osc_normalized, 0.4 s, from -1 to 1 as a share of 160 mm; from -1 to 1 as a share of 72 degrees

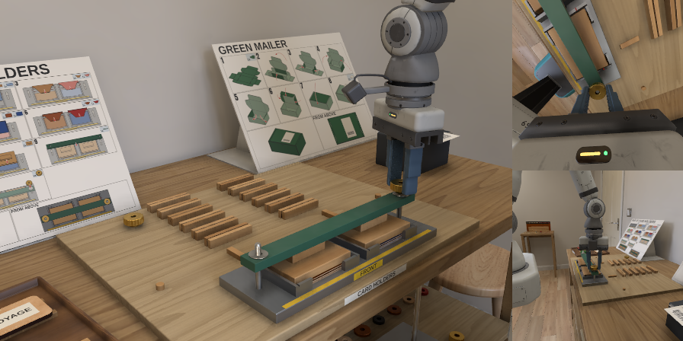R 382 -67 913, 0 0 -100, 84 -54 0, 30. Base. Camera 101 644 1191, 59 -74 -33, -79 -62 -2

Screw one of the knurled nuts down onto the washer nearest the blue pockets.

[0.003, 0.003, -0.001, 0.000, 0.001, -0.715, 0.59, 0.000, 0.000, 0.000]
